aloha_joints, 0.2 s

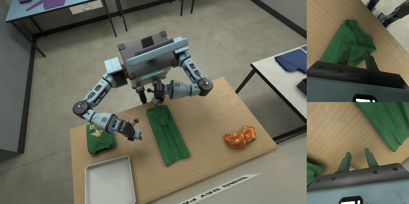R joints 118 58 -91 109 -88 77 -95, 502 -262 134, 10 18 -98, 55 81 20, 42. L joints 111 11 -86 124 -96 91 -41, 302 -26 131, 0 -8 -100, -44 90 -7, 42. Torso joints 395. Base. Camera 818 -182 1131, -48 11 -87, 35 93 -7
[1.936, 0.191, -1.504, 2.173, -1.671, 1.593, -0.719, 0.38, 2.053, 1.014, -1.594, 1.908, -1.544, 1.347, -1.655, 0.38, 0.395, 0.000, 0.000, 0.000]

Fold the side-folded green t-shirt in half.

[1.934, 0.200, -1.504, 2.173, -1.672, 1.591, -0.727, 0.38, 2.052, 1.005, -1.595, 1.900, -1.545, 1.347, -1.654, 0.38, 0.395, -0.026, -0.019, -0.023]
